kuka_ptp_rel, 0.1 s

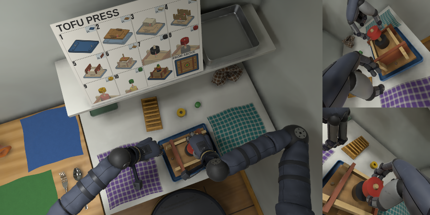R joints 73 38 -80 136 41 -101 88, 430 -94 172, 2 -1 -100, 100 0 2, 42, tips 15 18 124, 25 74 126, 6 75 126, -10 43 56, -22 42 51. L joints 85 47 -91 112 99 -52 -23, 457 75 162, 0 0 -100, -12 99 0, 26, tips 15 -27 124, 24 -67 126, 7 -67 125, -10 -40 66, -22 -39 59. Torso joints 694. Base. Camera 341 84 1180, 28 -11 -96, -33 -94 1

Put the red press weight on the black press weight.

R: PTP_REL {A1 -0.58, A2 0.05, A3 -0.48, A4 -0.17, A5 -0.90, A6 0.40, A7 0.02}
R: GRIP(27.2)
L: GRIP(25.4)
